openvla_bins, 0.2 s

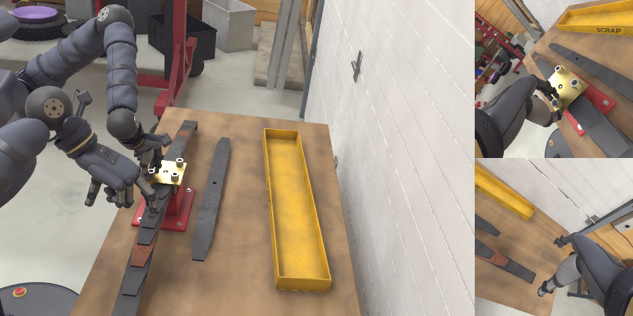R -218 88 900, -8 84 53, 99 12 -4, 96, tips 15 -12 123, 23 106 124, 6 106 125, -10 40 66, -21 39 60. L -235 39 1301, -9 84 53, -32 48 -82, 27, tips 15 -26 124, 23 -68 125, 6 -68 125, -10 -40 61, -21 -40 55. Base. Camera 892, 8 -84 -53

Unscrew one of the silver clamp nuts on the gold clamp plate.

128 128 128 128 128 128 255 128 128 128 128 128 128 128 128 128 128 128 128 128 128 128 128 128 128 121 201 175 72 128 128 128 128 128 128 128 128 128 128 127 131 129 130 130 128 128 128
